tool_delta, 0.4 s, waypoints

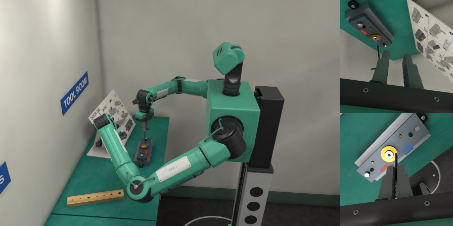R -123 899 1506, 0 100 0, 59 0 81, 4. L -258 843 1330, 16 75 64, -82 -27 51, 22. Base. Camera 1071, 1 46 89, 100 -3 0

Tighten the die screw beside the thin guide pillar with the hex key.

R523541502500499437496 L500500500500501501500 B500500500
